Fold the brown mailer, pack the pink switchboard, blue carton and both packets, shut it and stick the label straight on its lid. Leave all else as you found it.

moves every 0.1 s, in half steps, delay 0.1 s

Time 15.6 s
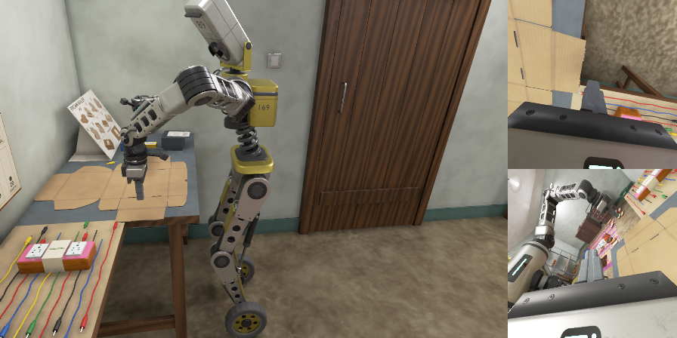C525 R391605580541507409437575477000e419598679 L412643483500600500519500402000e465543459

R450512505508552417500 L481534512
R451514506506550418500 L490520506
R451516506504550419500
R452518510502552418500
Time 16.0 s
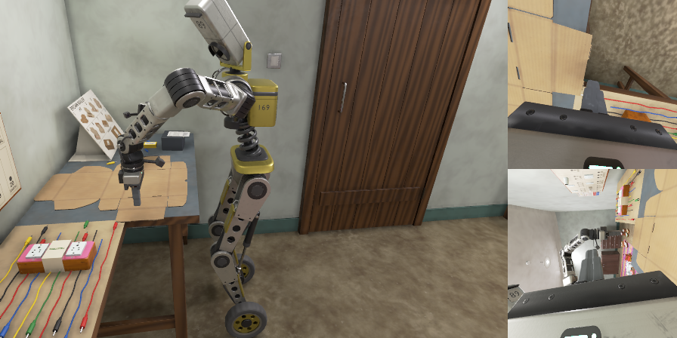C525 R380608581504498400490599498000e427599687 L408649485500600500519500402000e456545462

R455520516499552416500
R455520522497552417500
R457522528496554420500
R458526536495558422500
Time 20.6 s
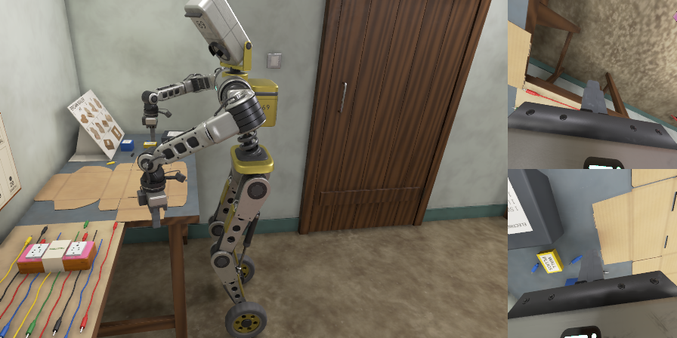C525 R378648638500600500519500402000e426584692 L432649456498600502546502411000e496558452

L491520532508498499500
L482518537506502500500
L479516539506504500500
L476512542506508500500e480540499
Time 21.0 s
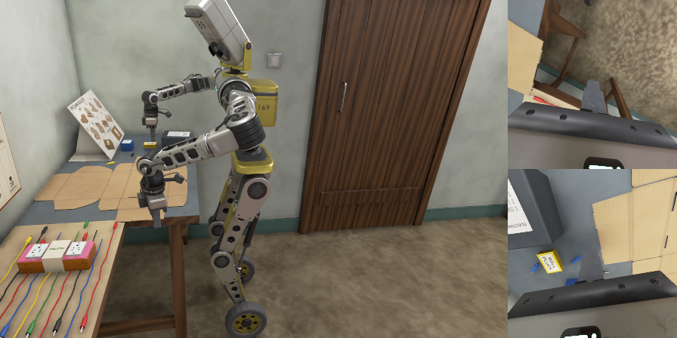C525 R378648638500600500519500402000e426584692 L430653463499600507546507411000e497568452

L471508541504510500500e470534501
L466504544502510499500e468534502
L465502542500512500500e467528502
L468498538500512500500e465522503
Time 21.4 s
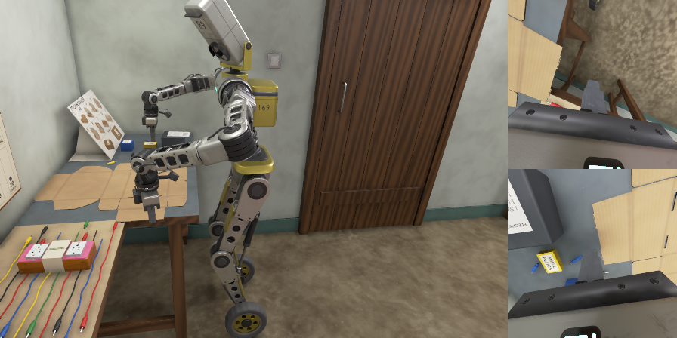C525 R378648638500600500519500402000e425584692 L423655472500599510539509409000e491577452

L466494535498512501500e463518504
L467492530496512500500e460508503
L470490527496512500500e463506504
L472490522494512500500e467504504
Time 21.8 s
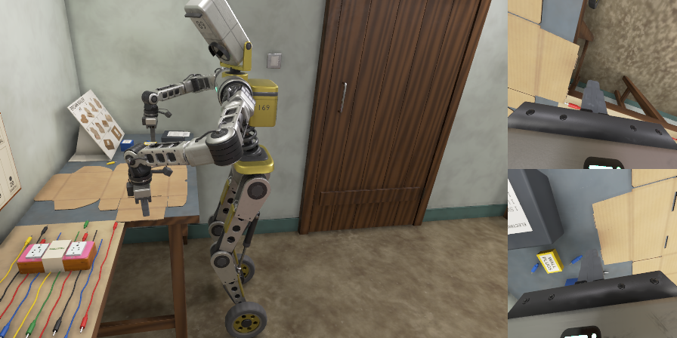C525 R378649638500600500519500402000e425584692 L416653480501600508530507405000e483580453

L476490520494510502500e467498504
L478488515494508502500e474498504
L481488512494508500500e478502504
L485490510496508500500e480498504
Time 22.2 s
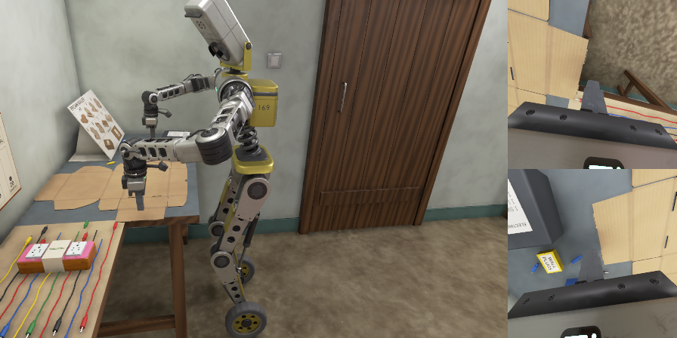C525 R378648638500600500519500402000e425584692 L411651484500600503523503403000e476581453

L488492507496506501500e484494502
L491494506496504501500
L495496504
hold
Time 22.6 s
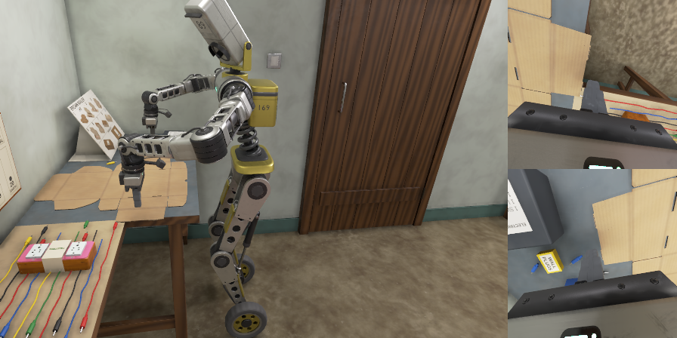C525 R378649638500600500519500402000e425584692 L409649485500600500519500402000e472580454

hold
R500506500 L500506500
R500534500 L500532500
R499564498e496518491 L501560502
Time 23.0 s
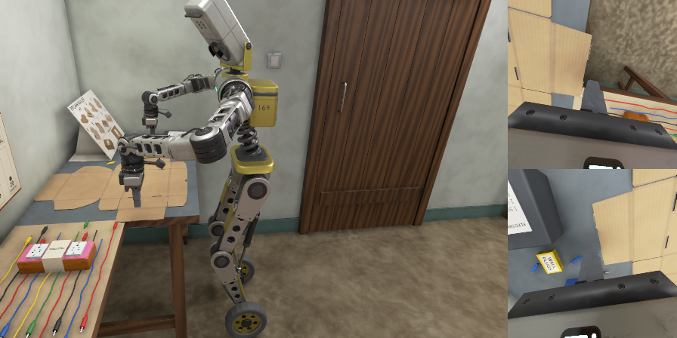C525 R378650638500600500519500402000e425584692 L408650485500600500519500402000e472580454

R499574498e493518488 L499572503
R501572497 L498568501
R501554497 L501552502
R502534499 L501534502
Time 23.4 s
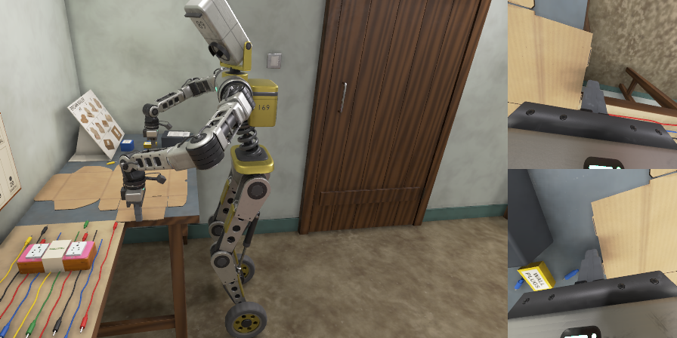C525 R378665638500600500519500402000e424589690 L408665486500600500519500402000e470585456

R500514500 L500516500
hold
hold
hold
R501506491 L495498510
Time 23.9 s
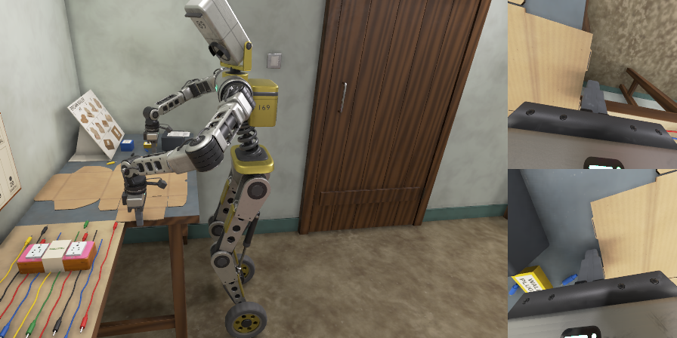C525 R378667638500600500519500402000e424590689 L408668486500600500519500402000e469587457

R502502482 L493494520
R503494480 L493488516
R503482486 L497480508
R501468487 L498470512
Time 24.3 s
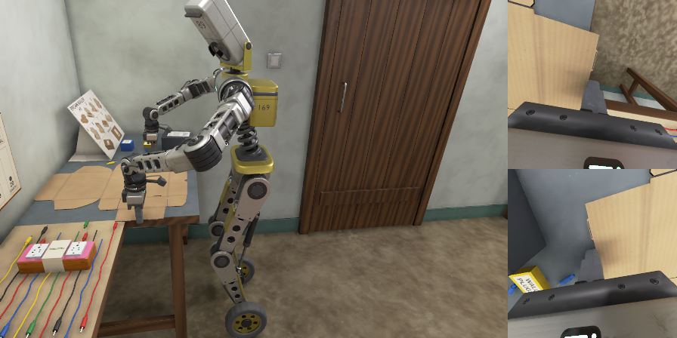C525 R378667636500600501519501402000e423591688 L407667488500600499519499402000e468588457

R503462481 L497464519
R505460474 L495462526
R506462467 L494462533
R507468458 L492468540
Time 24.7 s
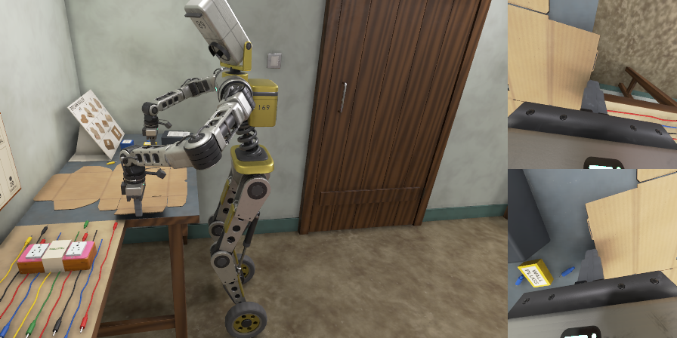C525 R379660635500600502519502402000e423589689 L407660489500600499520499402000e468586457

R509474451 L492476546
R510480444 L490484551e474502510
R511490440 L490492556e470502512
R511500440 L490500556
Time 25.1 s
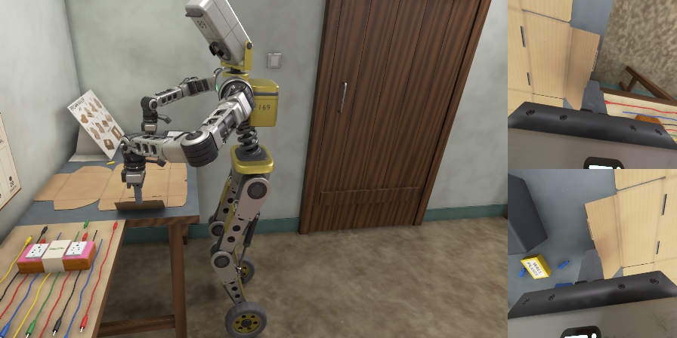C525 R380652628499600502519502402000e420588686 L406652496500600498519498402000e464584458

R507500458497500499500 L491498538
R499510513 L503510486
R489522569 L514524432
R485522583 L517524418
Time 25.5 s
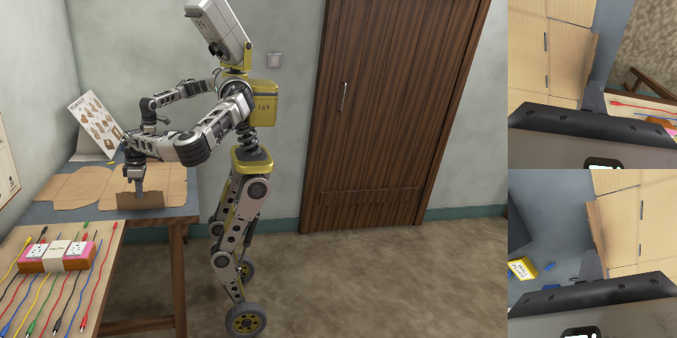C525 R381653622500600500519500402000e418590683 L404653502500600500519500402000e461586459

R482512563 L508512434
R458486525 L469486460
R430464487e462490468 L428464487
R421470452 L410470516
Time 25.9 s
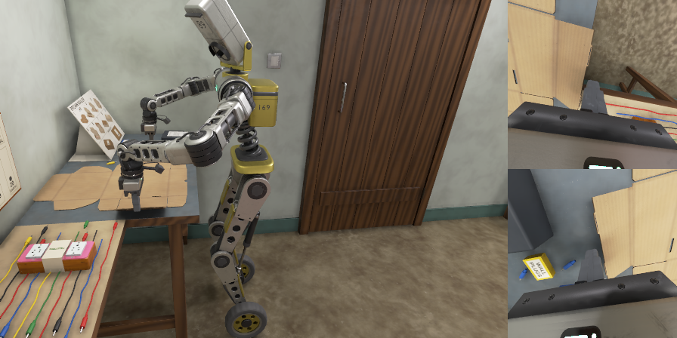C525 R375655635500600500519500402000e422588688 L404655488500600500519500402000e467584456

R426488432 L406488535
R436504420 L412504550e413512552
R449516419 L423516556
R469532443 L448532542
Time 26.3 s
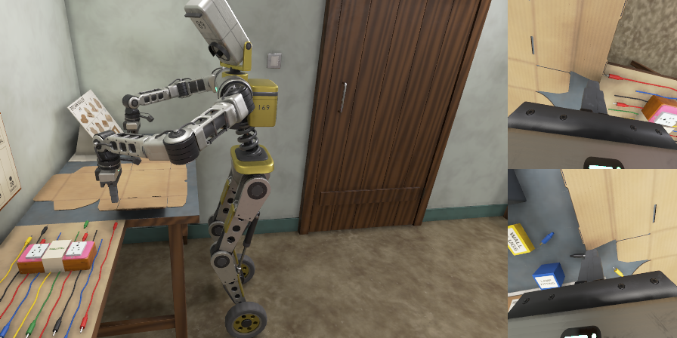C525 R359651621501600500519500402000e409589673 L384651494500600500519500402000e450586465

R486542471 L476542520
R496530489 L492528507
L499510503
hold
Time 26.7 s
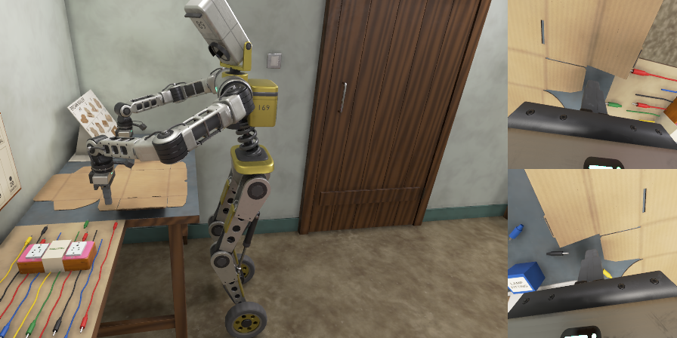C525 R355658613501600500519500402000e406593663 L377658500500600500519500402000e442590472

hold
R501530497 L499530498
R500558494 L497558499
R500552496 L497552499
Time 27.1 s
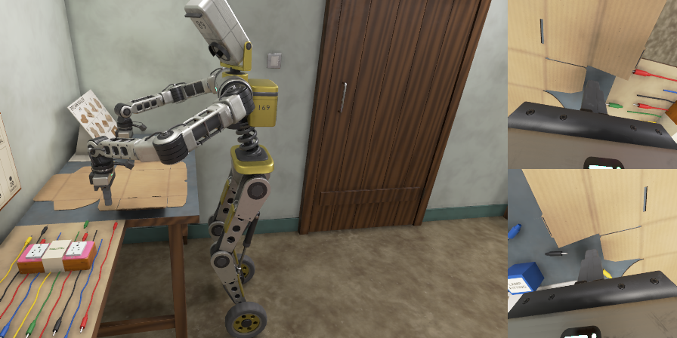C525 R355660613500600500519500402000e406594662 L377660500500600500519500402000e442591473

R500528496 L499528503
R502512488 L500510511
R503502481 L498502518
R505494481 L498494516
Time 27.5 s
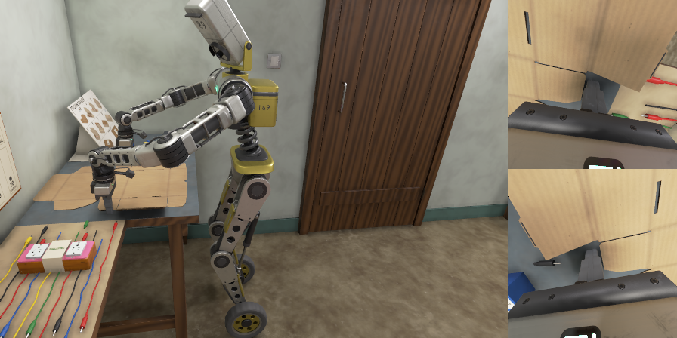C525 R355667612500600500519500402000e406597660 L377667501500600500519500402000e441594475

R504482488e494486502 L498480507
R503466486 L496466512
R503456480 L495458519
R505450470 L493450531
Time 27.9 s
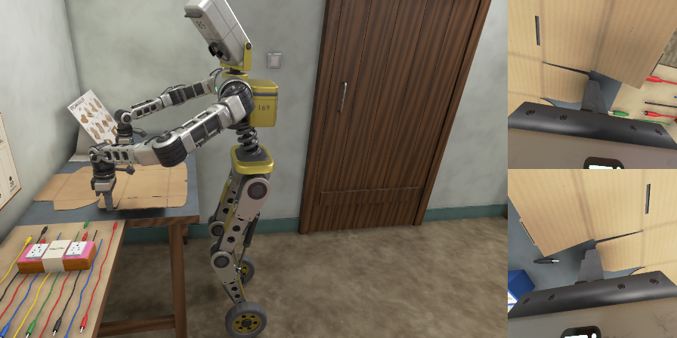C525 R355664610500600501519501402000e405595660 L376664502500600499519499402000e441593475

R508446456 L491444542
R511452442 L489452558e474482517
R514468432 L486470568e471488524
R516494425 L484494575e470500533
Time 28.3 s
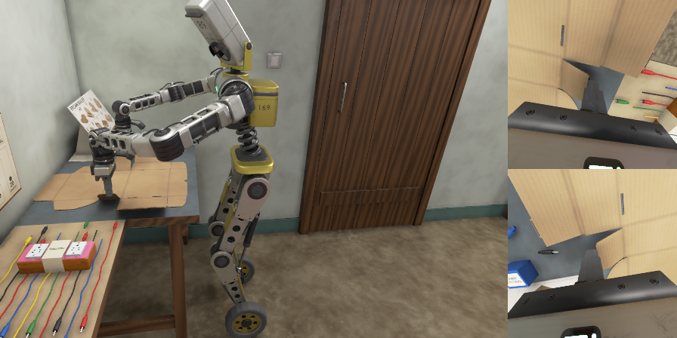C525 R357652604500600502519502402000e403591657 L375652509500600498520498402000e438589476

R513508428 L485506570
R513510430 L486510568
R513518435 L489520565
R511534442 L489534558
